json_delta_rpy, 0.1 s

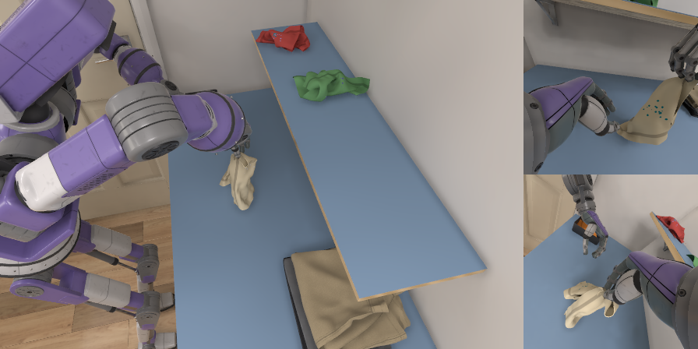R 485 65 993, 5 0 -100, 20 98 1, 0, tips 16 41 124, 22 54 122, 4 58 126, -13 71 122. L 436 222 907, 16 -65 -74, -97 -24 0, 21, tips 15 -29 125, 21 -65 125, 4 -65 126, -13 -66 122. Base. Camera 416 -625 1700, 13 64 -76, 97 -23 -3

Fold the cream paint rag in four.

{"right": {"position": {"x": 0.4, "y": 0.0, "z": 11.1}, "rotation": {"roll": 0.0, "pitch": 0.4, "yaw": -1.4}}}
